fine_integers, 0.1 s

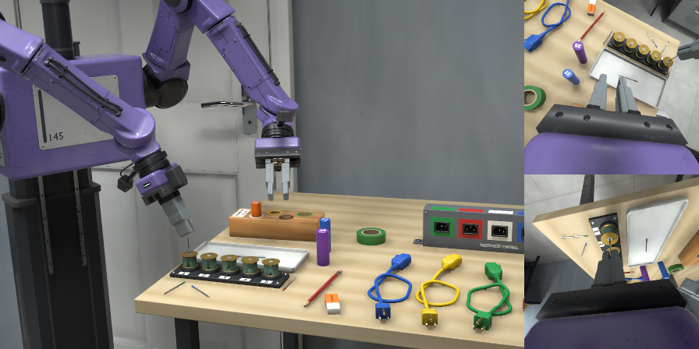R 508 39 870, 38 25 -89, -55 84 0, 3. L 522 252 903, 55 -44 -71, -62 -78 0, 20. Camera 1689 -613 1298, -79 56 -24, 59 81 -4
50808,3908,86960,-7692,25686,1863,252,52203,25236,90261,25369,-8907,10552,1999

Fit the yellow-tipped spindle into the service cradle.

50820,3913,86145,-7692,25679,1871,556,52207,25243,90255,25369,-8905,10551,1999
